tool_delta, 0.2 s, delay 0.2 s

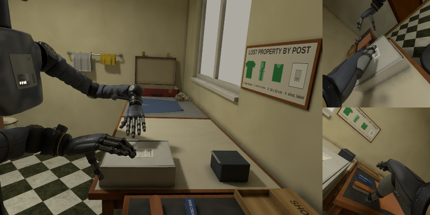R -113 294 534, 67 74 4, 74 -67 5, 96, tips 15 -12 123, 21 106 124, 4 107 125, -13 107 122, -28 104 102. L -115 342 884, 5 98 -18, -8 18 98, 26, tips 56 -104 74, 27 -142 99, 5 -147 109, -18 -145 98, -40 -120 88. Base. Camera 442, 1 23 97, 100 -5 0

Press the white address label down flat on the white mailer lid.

R500500500t499499500i500500500m500500499r500499500l500500500 L499532466499500492504i500497496m500494493r500500500l499498497 B500500500
